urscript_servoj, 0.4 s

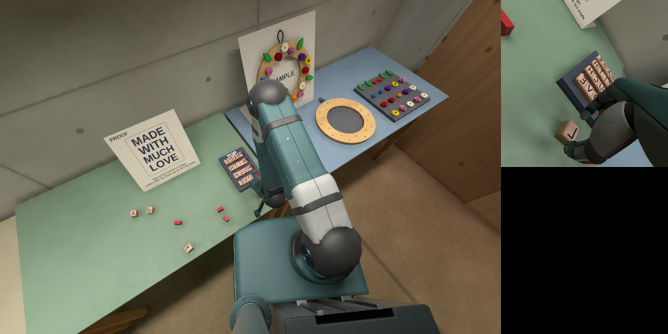R joints -17 67 138 -63 -19, 369 97 47, 9 -17 -98, 85 52 -1, 24, tips 15 19 124, 15 74 126, 6 43 74. Torso joints 831. Base. Camera 5 168 945, 48 -4 -87, -8 -100 0
servoj([-0.2936, 1.1741, 2.4107, -1.1044, -0.3233])
rq_move(191)
set_thumb([0.015, 0.019, 0.124])
set_index([0.015, 0.074, 0.126])
set_middle([0.006, 0.043, 0.074])
set_torso([0.831])
set_base([0.000, 0.000, 0.0000])

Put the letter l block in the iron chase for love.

servoj([-0.2903, 1.1885, 2.4011, -1.1148, -0.3255])
rq_move(190)
set_base([0.000, 0.000, 0.0003])
